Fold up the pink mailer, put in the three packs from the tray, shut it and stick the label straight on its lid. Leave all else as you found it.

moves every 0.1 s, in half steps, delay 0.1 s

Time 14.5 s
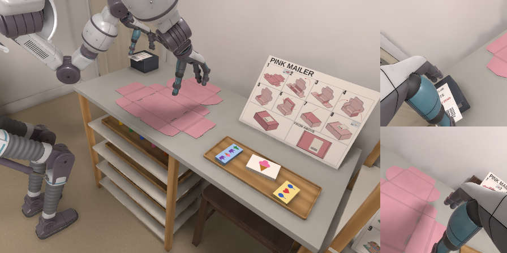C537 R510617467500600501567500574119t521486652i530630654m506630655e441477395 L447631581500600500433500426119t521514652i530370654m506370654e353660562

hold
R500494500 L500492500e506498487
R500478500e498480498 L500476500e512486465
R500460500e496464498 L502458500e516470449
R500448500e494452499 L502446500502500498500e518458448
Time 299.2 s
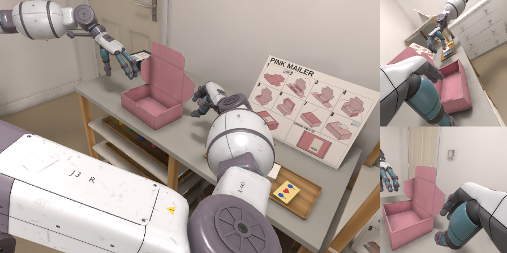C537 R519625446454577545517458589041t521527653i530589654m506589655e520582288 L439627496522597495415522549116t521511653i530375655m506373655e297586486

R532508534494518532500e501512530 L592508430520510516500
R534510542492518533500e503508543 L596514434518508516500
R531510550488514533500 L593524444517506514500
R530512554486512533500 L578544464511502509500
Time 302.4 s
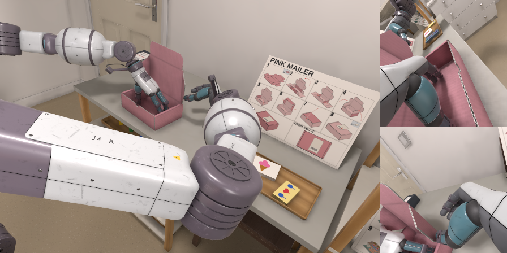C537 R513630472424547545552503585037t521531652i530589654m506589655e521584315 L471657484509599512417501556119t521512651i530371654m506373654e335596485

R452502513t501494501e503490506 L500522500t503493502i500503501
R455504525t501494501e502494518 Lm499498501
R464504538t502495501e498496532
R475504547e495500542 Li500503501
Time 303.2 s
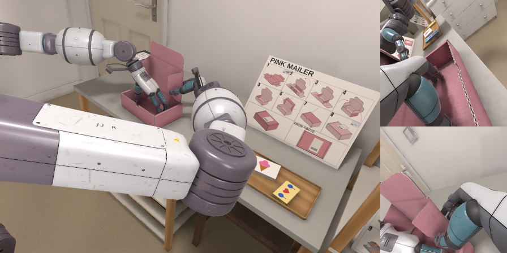C537 R500629484423547544551504586045t521523654i530589654m506589655e521582325 L471657484509599512417501556117t522510652i530373654m506373655e336596485

R512506538t501504499e492504535
R508504519t501505499e496500516 Li501502501
Rt501505499e500498502
Rt500505499
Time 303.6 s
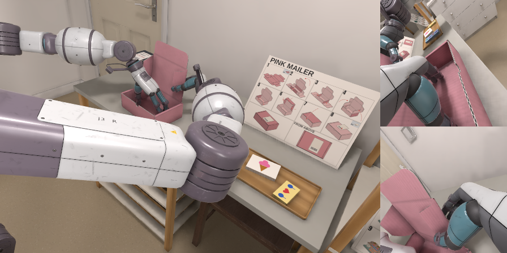C537 R501630490423547544551504586044t522525653i530589654m506589655e519584332 L471657484509599512417501556116t522510652i530374655m506373655e336596485

hold
Rt500505500
hold
Rt500505500 Li501500500
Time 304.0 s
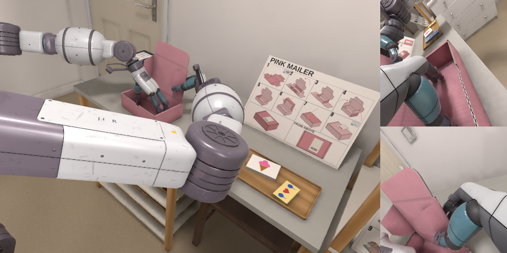C537 R501630490424547544552503586042t522526653i530589654m506589655e519584332 L471657484509599512417501556116t522510652i530375655m506373655e336596485

Lm500497500
Li500499499
hold
hold
Li500498499
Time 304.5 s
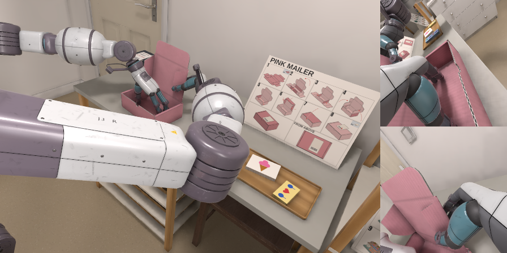C537 R502630490424547544552503586041t521527653i530589654m506589655e519583332 L471657484509599512417501555116t521510652i530374655m505372654e336596485

Li500497498
Li500497498
Li501496498m499496500
Li501495497
Li501493497
Li501492496m500497500
Li501492496
Li501491496m500498500
Li501491496
Li500491496m500499501
Rt500503499 Li500492496
Li500493496m500500501
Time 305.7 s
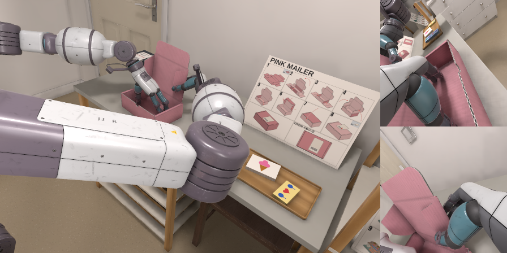C537 R502630490424547544552503586041t521527653i530589654m506589655e519583332 L471657484509599512417501555119t522510652i530369653m505371654e336596485

Lt503496501i500501500
Li500504502
Li500504502m501500501
Li500502501m501500501
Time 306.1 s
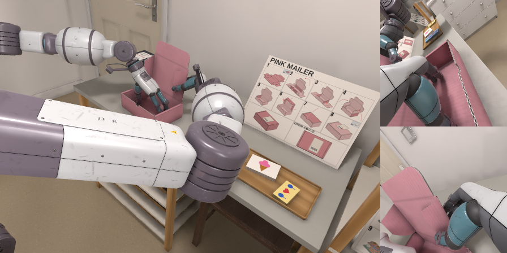C537 R502630490424547544552503586041t521527653i530589654m506589655e519583332 L471657484509599512417501555118t522510652i530371654m505372654e336596485

Li500503501m501501501
hold
Lt502495501i500503501
Rt501503500
hold
R504504502 Lm500501501
R508504487 Lm500502501
R512502465
R522502448 Li500503500
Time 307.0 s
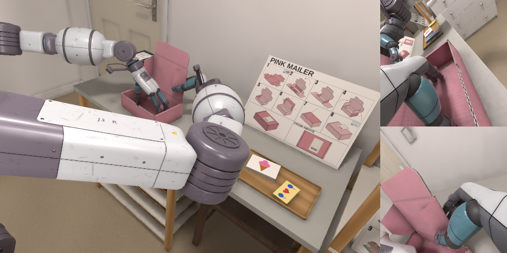C537 R502630488424547544552503586040t522528653i530589654m506589655e519584331 L471657484509599512417501555117t522510652i530373654m506372654e336596485

R527504443e510496445
R535506441t499502500e508498445
R541502440t499500500e504504442 Lm501502501
R555502440t499498500e502508446 Li500503501
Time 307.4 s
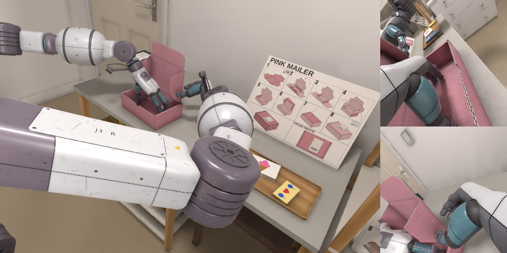C537 R508630476424547545552503585038t522530653i530589654m506589655e521583320 L471657484509599512417501555116t522510652i530373654m506372654e336596485

R563502443e501506452 Lt501495501
R564504449t500498500e500506462
R557504458e499504470 Li500502501
R537504476e498502482
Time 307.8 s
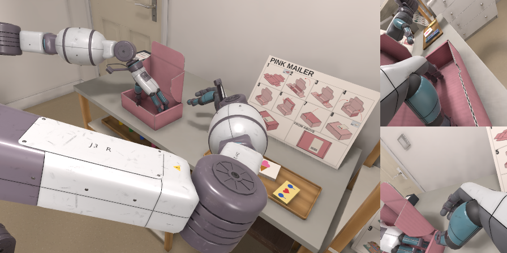C537 R520629464424547545552503585041t521528653i530589654m506589655e522584309 L471657484509599512417501555116t522510652i530374654m506372654e336596486

R515504492e499502494 Lt501496501
Li500501501
Lm501503501
hold
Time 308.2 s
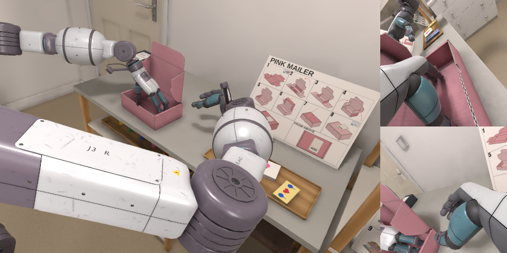C537 R523629462424547544552503586041t521527653i530589654m506589655e521584307 L471657484509599512417501555116t522510652i530374655m506372655e336596485

hold
Li500499500
R502504504 Li500498500
Li500498499
Li500498499
Li500497499
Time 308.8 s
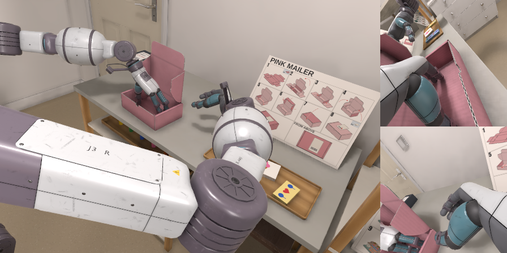C537 R522630462424547544552503586041t521527653i530589654m506589655e521584307 L471657484509599512417501555116t522510652i530376655m506373655e336596485

hold
R506504497502496498500t500497500i500503500m500503500 L498512502t500490502i500498499m500503500
R519502488503488490500t500493500i500506500m500507500 L498484502t500488502i500503500m500506500
R531502477506480485500t500490500i500509500m500509500 L498450502t500486501i500507500m500510500
R538494468506474479500t500489500i500510500m500510500 L500416502t500488500i500506499m500510500
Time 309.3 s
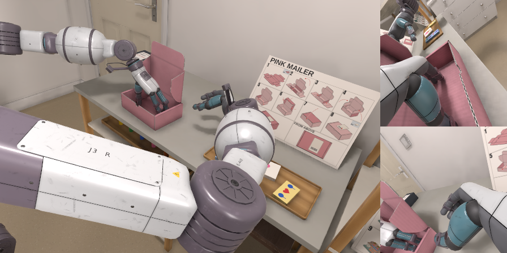C537 R524630461423549542549501587047t521525653i530592654m506592655e521585307 L471656484508599511417500555107t522504653i529378656m506375655e336595486

R538496462507472477500t500489500i500511500m500511500e501496510 L494402499t500490500m500510500e496454518
R540494462507472477500t500489500i500511500m500511500e502490516 L482402496500504500500t500490500i500504499m500511500e486454519
R540496464507470477500t500489500i500511500m500511500e502492520 L462418498498508500500t500490500i500507500m500511500e468462517
R540496466507470477500t500489500i500511500m500511500e502494522 L432444498498512500500t500490500i500510500m500511500
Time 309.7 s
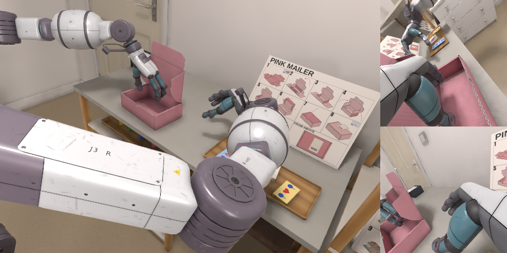C537 R533630452426560529528489595077t521509653i530607655m506607655e521585309 L469635484508599512418500557079t522488654i529386655m506391655e334587489

R540498466507470475500t500489500i500511500m500511500e502492522 L408468510498512500500t500491500i500510500m500511500
R538496464507470475500t500489500i500511500m500511500e503488525 L402480529t500492500i501510500m500511500
R536496464507470477500t500489500i500507501m500511500 L404488550496500502500t500492500i500510500m500511500
R538496464505470476500t501490499i500506500m500511500 L411496561494496503500t500492500i500511500m500511500
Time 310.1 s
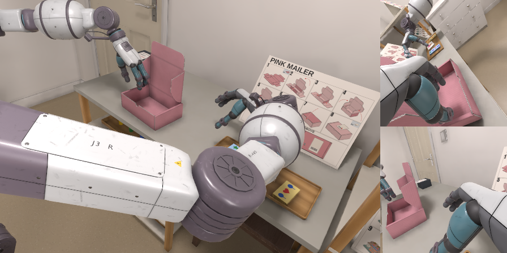C537 R541629444433572518505480598107t521495653i530622655m506621655e522583313 L451628488510599511421501561055t522477653i530399655m506405655e319583491

R540498464505470476500t501493499i500506499 L416496567494492503500t500492500i500511500m500511500
R540496464507470477500 L420488570494486501500t500491500i500511500m500505500e430478494
R538496462507470477500 L426474564494478501500t500497500i500511500m500505500
R536496462505470474500 L440462554492470501500t500496500i500506500m500504500
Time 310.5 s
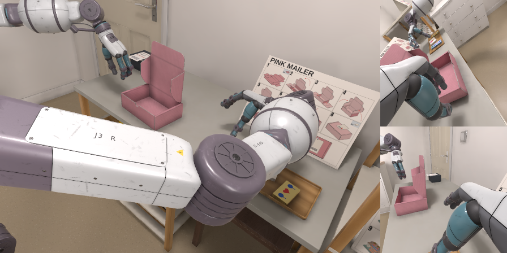C537 R550629436443582509481476595119t522486652i530629654m506630655e522581318 L434626501508599508417503555032t522467654i530413655m506416655e303580490

R536494462505472474500 L455454543492466501500t500499499i500502499m500501499
R536498462505470474500e504474519 L466452536492464499500t500493498i500504499m500502499
R538498462507470477500e504474519 L472452531492462499500t500499500i500502500m500501500
R536496464507470477500 L472452531492462499500t500498500i500503500
